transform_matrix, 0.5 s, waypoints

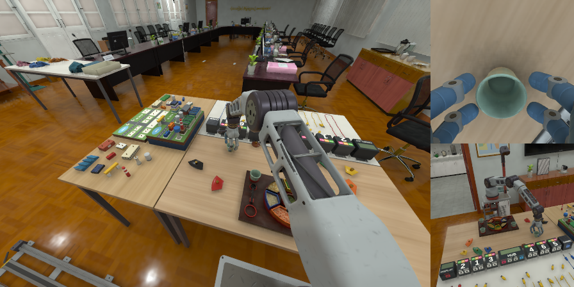R 921 291 45, 0 -1 -100, 87 49 0, 55, tips 19 -35 147, 18 36 146, -18 35 146, -18 -35 146. Base. Head 15 42. Camera 246 212 674, 71 19 -67, 26 -97 0
matrix: -0.489 0.872 0.001 0.921 0.872 0.489 -0.006 0.291 -0.006 -0.002 -1.000 0.045; gripper: 0.055; thumb: 0.019 -0.035 0.147; index: 0.018 0.036 0.146; middle: -0.018 0.035 0.146; ring: -0.018 -0.035 0.146
base: 0.000 0.000 0.000
head: 0.264 0.740

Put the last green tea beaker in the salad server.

matrix: -0.489 0.872 0.002 0.921 0.872 0.489 -0.006 0.291 -0.006 -0.001 -1.000 0.039; gripper: 0.051; thumb: 0.019 -0.032 0.147; index: 0.018 0.033 0.146; middle: -0.018 0.032 0.146; ring: -0.018 -0.032 0.146
head: 0.265 0.739
